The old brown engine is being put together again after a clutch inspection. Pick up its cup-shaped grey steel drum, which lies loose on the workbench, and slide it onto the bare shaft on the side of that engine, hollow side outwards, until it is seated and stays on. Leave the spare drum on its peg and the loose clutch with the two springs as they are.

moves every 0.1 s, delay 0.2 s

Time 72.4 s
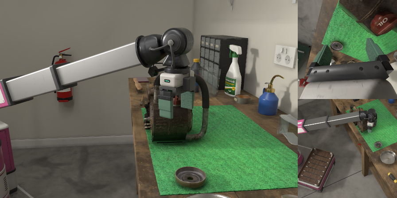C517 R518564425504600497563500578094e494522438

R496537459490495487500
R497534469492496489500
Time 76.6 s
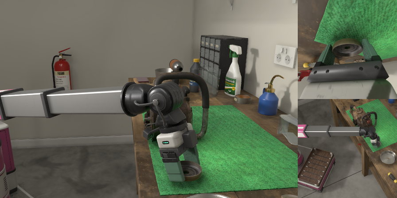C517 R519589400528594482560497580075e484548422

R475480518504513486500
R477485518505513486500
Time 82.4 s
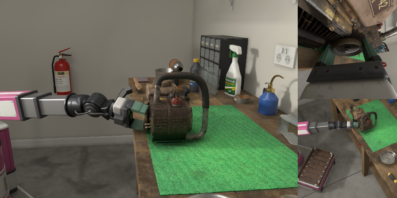C517 R497582468595517474502412452075e428576490

hold
R499498500500499499500
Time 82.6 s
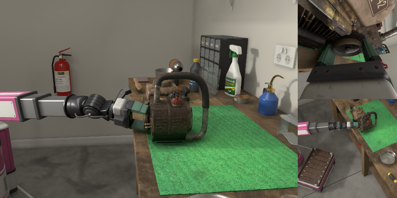C517 R497581468596515477503412453075e427576489

hold
hold
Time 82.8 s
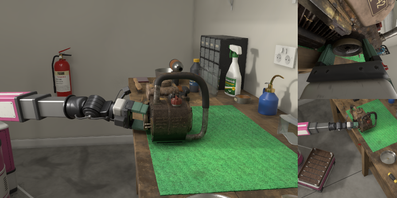C517 R497581468596514477502412453075e427576489

R503499500500500500500
R506499500
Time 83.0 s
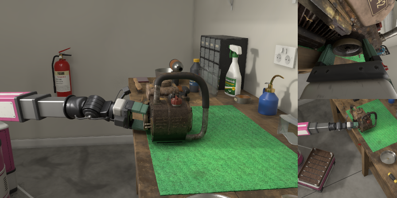C517 R497581468596514478502412453075e427577489

R508499500
R510499500
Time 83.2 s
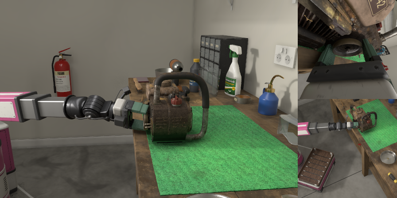C517 R498581468596515478502412453075e428576489

R510499500
R510499500
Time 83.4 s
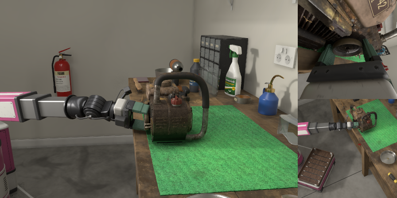C517 R498581468596515478503412453075e428576489

hold
hold
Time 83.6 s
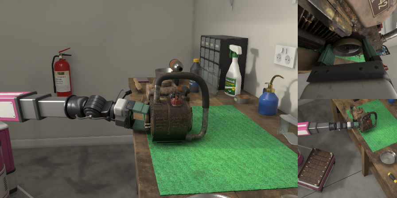C517 R498581468596515478503412453075e428576489

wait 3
R505499500
R501499500
R499499500
